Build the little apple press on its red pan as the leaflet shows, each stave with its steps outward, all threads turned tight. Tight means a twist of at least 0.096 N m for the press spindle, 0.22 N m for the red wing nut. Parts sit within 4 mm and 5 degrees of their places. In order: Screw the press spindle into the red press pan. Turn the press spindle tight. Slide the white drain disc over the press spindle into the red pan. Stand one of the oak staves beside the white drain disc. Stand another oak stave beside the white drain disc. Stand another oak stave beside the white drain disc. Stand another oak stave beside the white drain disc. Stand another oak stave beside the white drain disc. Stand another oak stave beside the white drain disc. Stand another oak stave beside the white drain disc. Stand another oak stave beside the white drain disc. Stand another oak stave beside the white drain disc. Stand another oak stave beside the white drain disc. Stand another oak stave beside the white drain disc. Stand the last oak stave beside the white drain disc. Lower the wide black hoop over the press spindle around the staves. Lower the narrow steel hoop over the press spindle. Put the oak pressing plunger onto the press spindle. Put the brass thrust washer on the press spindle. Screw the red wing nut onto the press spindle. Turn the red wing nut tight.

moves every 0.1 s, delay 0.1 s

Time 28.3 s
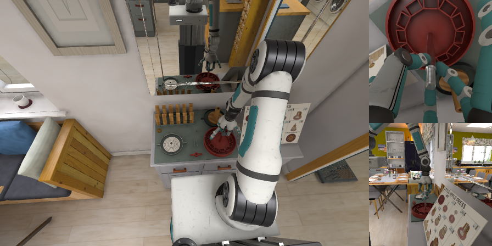C556 R556711378500600500501500600010t500487645i590471645m508511646r492510645l407470643e548557334

R499498500500552500500m488485488l503501501
R500498501500552500500i499500500l503501501
R500498501501551500500
R500498501501551500500
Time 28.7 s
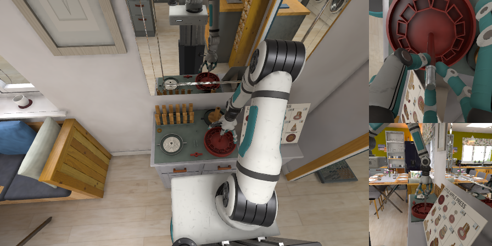C556 R556711378500600500571500570010t500487645i589471645m508511646r492510645l410471645e548557334

R500498501500552500500
R500498501500552500500
R500498501500552500500
R500498501501552500500
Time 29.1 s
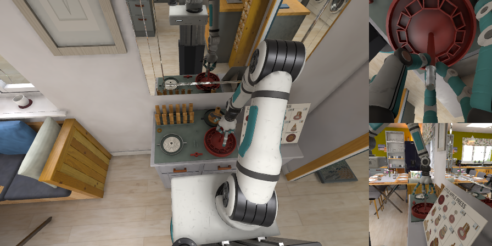C556 R556711378500600499600500498010t500487645i589471645m508511646r492510645l411471645e548557334

R500498501501551500500
R500498501500551500500
R501498501500552500500
R501498500500552500500
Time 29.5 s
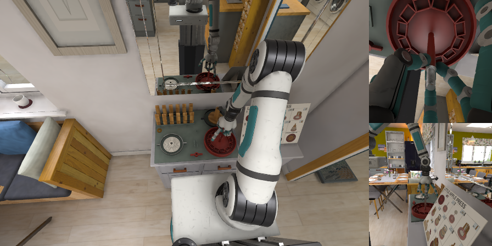C556 R556711378500600499569500428010t500488645i589471645m508511646r492510645l411471645e548557334

R501498500501552500500m489484488r511486489
R501498500500551500500
R501498500500537500500
R501498500500517499500
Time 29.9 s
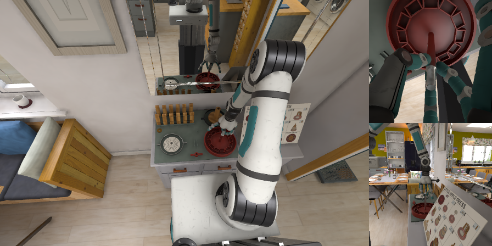C556 R556711378499600500506500400010t500488645i589471645m509511646r493511645l411471645e549557334

hold
hold
Rt500519487m488485488r510487489
R501498500501496500500t500510494m494493495r505493495
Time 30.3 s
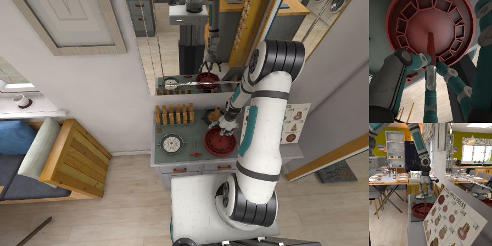C556 R556711378500600499501499400010t500488645i589471645m509511646r493511645l411471645e548557334

R501498500501491500500t500499500m500499500r501500500
R501498500500474501500m501500500r500501500
R501499499500456500500t500499500
R501499499500448500500m501500499r500500499
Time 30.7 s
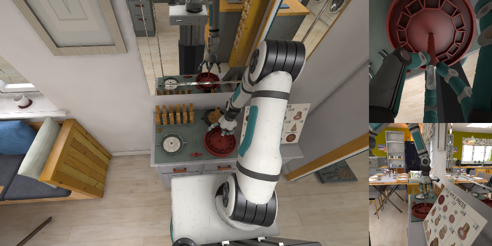C556 R556711378500600500538500408014t500486646i589471645m510513647r491512646l411471645e548557334

R500499499500447500500t500499499m501501499r500501499
R501499499500448500500t500497499m502503499r499502499
R501499499500448500500t500497500m502502500r499502499
R501499499500448501500
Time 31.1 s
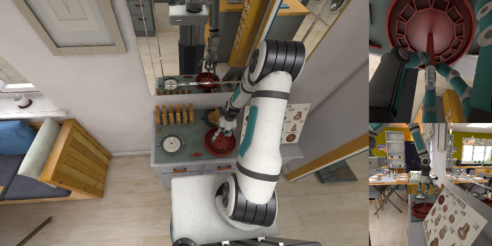C556 R556711378500600500593500464019t500483645i589471645m511514646r490514645l411471645e548556334

R500500499500448501500t500498501i511497494m501502501r499502501l490496495
R500500499500448500500t500498501i516495491l487496492
R500499499501448500500t500498501r499501501l484495490
R500499499500448500500t500498501i512496491r499501501l486495490
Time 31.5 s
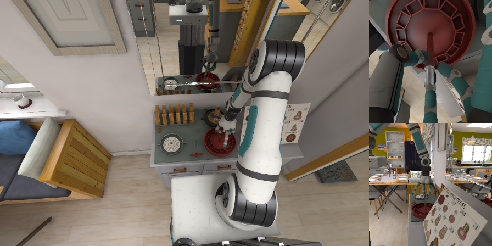C556 R556711378500600500591500541023t500481646i603467638m512516647r489516646l399467638e548556334

R501499499500448500500i509497492l489496492
R501499499500448500500i507497494
R500499499500448500500i505498496l498499498
R500500499500448500500l499500499
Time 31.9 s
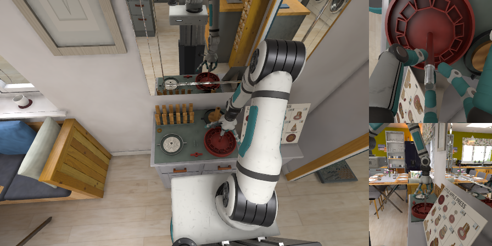C556 R556711378500600500534500594024t500480647i612463630m512516647r488516646l389464630e548556334

R500500499500448500500
R500499499500448500500l498500498
R500499499500448500500
R501499499500448500500l497499497
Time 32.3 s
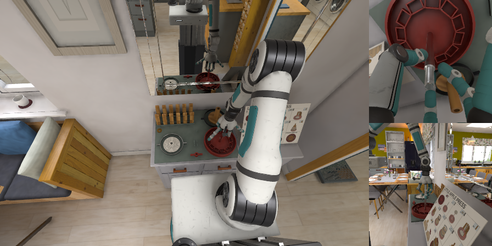C556 R555711378500600500456500590024t500480647i613463629m512516647r488516646l389464631e548557334

R501499499500448500500
R500499499500448500500
R500499499500448500500
R500499499500448500500
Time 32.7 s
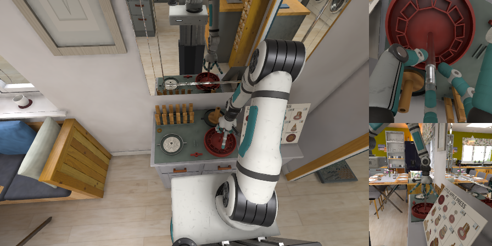C556 R556711378500600500405500531024t500480647i613463629m512516647r488516646l388464630e548557334

R500499499500448500500
R501499499501448500500
R501499499501448500500
R501500499500448500500
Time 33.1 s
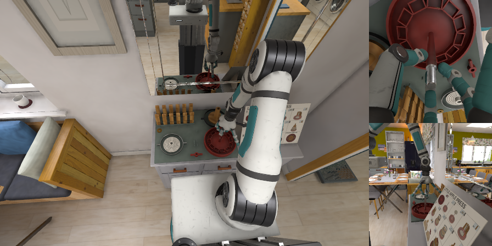C556 R556711378500600500412500453024t500480647i613463629m512516647r488516646l388464630e548556334

R500500499500448500500
R500499499500448500500
R501499499500462500500
R501499499500483500500
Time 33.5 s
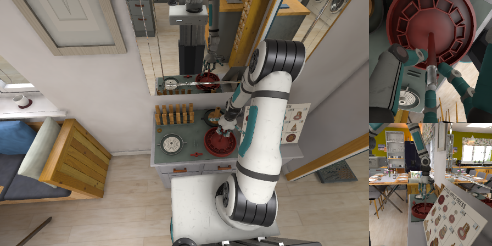C556 R556711378500600500464500407024t500480647i613463629m512516647r488516646l388464630e548557334

hold
hold
Rl499500499
R500499499500503500500t500504500m498497500r502497500
R500499499500505500500t500505500m497496500r503496500
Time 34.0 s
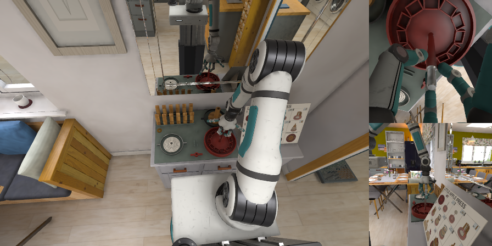C556 R556711378500600500467500406024t500480647i613463629m512516647r488516646l389464631e548557334

R500499499500505500500t500505500m497496500r503496500l498499498
R500499499500508500500t500505500m497496500r503496500l498499498
R501499499500525500500t500502499m498498499r501498499
R501500499500543500500t500508495i498501502m495493495r504494496l501500501
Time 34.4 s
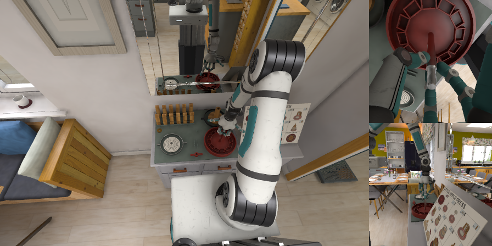C556 R555711378500600500454500411014t500486647i613463629m510513648r491512647l388464630e548556334

R500500499501551500500t500513491i494502505m491490491r507490492l505501504
R500499499501552500500t500515490i493502506m490488491r508488491l507502506
R500499499500552500500t500519487i494502505m488486488r510485489l506502505
R500498499500552500500t500521485i494502505m487484487r511484488l506502505
